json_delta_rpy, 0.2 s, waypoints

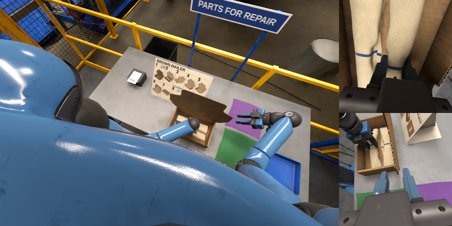R 500 -228 244, -1 71 -71, 100 1 -1, 30. L 379 3 40, 12 0 -99, -99 0 -12, 32. Base. Camera 84 24 962, 36 17 -92, 42 -91 0

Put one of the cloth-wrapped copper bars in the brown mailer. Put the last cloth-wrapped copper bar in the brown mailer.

{"right": {"position": {"x": -0.1, "y": -0.1, "z": 0.0}}, "left": {"position": {"x": 7.3, "y": 1.0, "z": -7.3}, "rotation": {"roll": 0.1, "pitch": -0.1, "yaw": 0.0}, "grip": 0.24}, "base": {"forward": 0.0, "left": 0.1, "turn_left": 0.0}}
